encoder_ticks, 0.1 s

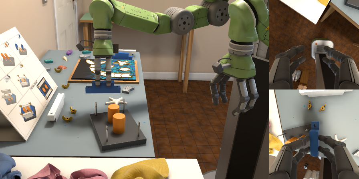R joints 7 -7 75 38 148 127 -112, 560 -199 126, 11 21 -97, -43 -87 -24, 17, tips 18 -16 145, 18 18 146, -18 17 147, -18 -16 145. L joints -5 -56 89 85 106 164 -159, 348 173 156, 0 0 -100, 0 -100 0, 51, tips 18 34 147, 18 -34 147, -18 -34 147, -18 34 147. Torso joints 745. Base. Camera 951 615 500, -49 -77 -40, -85 53 3
2127,1974,2906,2480,3737,3489,768,17,18,-16,145,18,18,146,-18,17,147,-18,-16,145,1989,1405,3064,3018,3251,3913,238,51,18,34,147,18,-34,147,-18,-34,147,-18,34,147,745,0,0,2048

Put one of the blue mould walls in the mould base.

2080,1996,2917,2437,3720,3518,666,3,18,-1,139,18,-7,135,-18,-8,134,-18,6,135,1988,1405,3064,3019,3251,3914,239,52,18,34,147,18,-34,147,-18,-34,147,-18,34,147,745,0,0,2048
